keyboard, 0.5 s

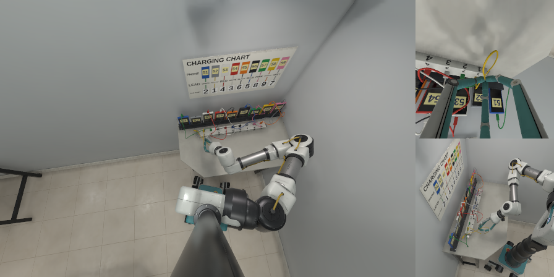R -13 984 360, -35 75 56, -93 -34 -13, 0, tips 0 -5 201, 6 5 200, -5 4 201. Base. Camera 1078, 0 93 36, 100 0 0

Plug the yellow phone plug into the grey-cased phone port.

> a13 r18 s1 k1 e3 z10
